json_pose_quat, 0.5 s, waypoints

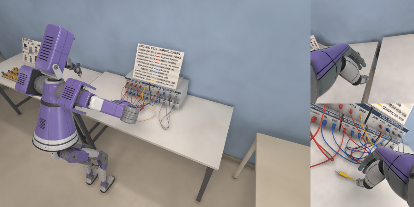R 341 -297 60, 6 9 -99, 92 -39 2, 23, tips 15 28 124, 24 66 126, 7 65 125, -10 41 66. L 473 309 192, 7 -6 -100, -78 -62 -2, 25, tips 15 -27 125, 23 -67 126, 6 -67 125, -10 -40 66. Base. Camera -441 -940 1113, 64 33 -69, 44 -90 -3
{"right": {"position": [0.341, -0.297, 0.060], "rotation": [0.024, -0.832, -0.552, -0.050], "gripper": 0.023, "thumb": [0.015, 0.028, 0.124], "index": [0.024, 0.066, 0.126], "middle": [0.007, 0.065, 0.125], "ring": [-0.010, 0.041, 0.066]}, "left": {"position": [0.473, 0.309, 0.192], "rotation": [0.013, 0.900, -0.434, 0.047], "gripper": 0.025, "thumb": [0.015, -0.027, 0.125], "index": [0.023, -0.067, 0.126], "middle": [0.006, -0.067, 0.125], "ring": [-0.010, -0.040, 0.066]}, "base": [0.000, 0.000, 0.000]}

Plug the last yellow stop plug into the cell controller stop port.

{"right": {"position": [0.353, -0.268, 0.037], "rotation": [0.021, -0.825, -0.563, -0.051], "index": [0.024, 0.065, 0.125]}, "left": {"thumb": [0.015, -0.026, 0.125]}}
